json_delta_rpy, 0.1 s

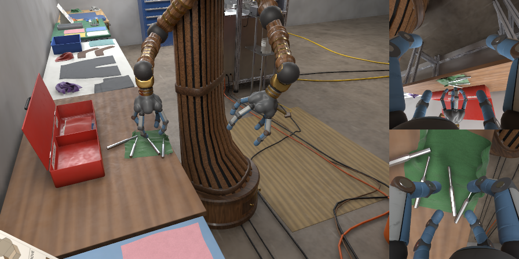R -75 -597 932, 0 0 -100, 99 11 0, 75, tips 0 -47 179, 47 0 179, 0 47 179, -47 0 179. L 331 -480 983, -50 -14 -86, 78 -51 -36, 160, tips 0 89 179, 90 0 179, 0 -90 179, -90 0 179. Base. Camera 654 -1505 1599, -42 75 -51, 88 47 -3

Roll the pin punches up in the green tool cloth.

{"right": {"position": {"x": 2.7, "y": -2.3, "z": -2.9}, "rotation": {"roll": -0.1, "pitch": -0.2, "yaw": 0.5}, "grip": 0.34, "thumb": {"thumb_x": 0.0, "thumb_y": 1.6, "thumb_z": 0.0}, "index": {"index_x": -1.5, "index_y": 0.0, "index_z": 0.0}, "middle": {"middle_x": 0.0, "middle_y": -1.5, "middle_z": 0.0}, "ring": {"ring_x": 1.5, "ring_y": 0.0, "ring_z": 0.0}}}
